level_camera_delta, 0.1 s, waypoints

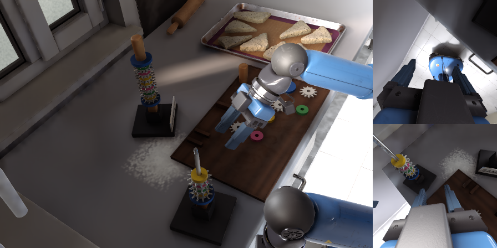R 29 659 587, -63 74 -24, -35 1 94, 48. L 104 736 293, 0 100 0, 14 0 99, 94. Base. Camera 818, -7 72 69, 99 10 0

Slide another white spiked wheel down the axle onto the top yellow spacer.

R507513526500502500500 L500500500 B500501500
